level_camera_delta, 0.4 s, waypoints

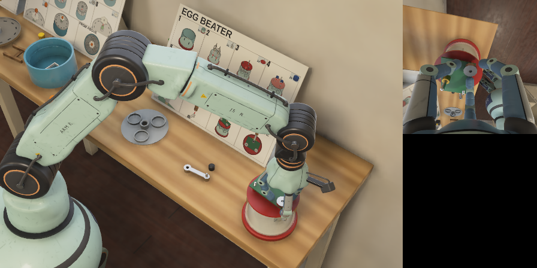R 183 1029 677, 0 100 0, -87 0 -50, 39, tips 0 -27 147, 24 14 147, -23 14 146. Base. Camera 1170, 0 76 65, 100 0 0

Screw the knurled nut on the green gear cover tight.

R499499500500404501499t500501500i500500500m499500500 B500500500
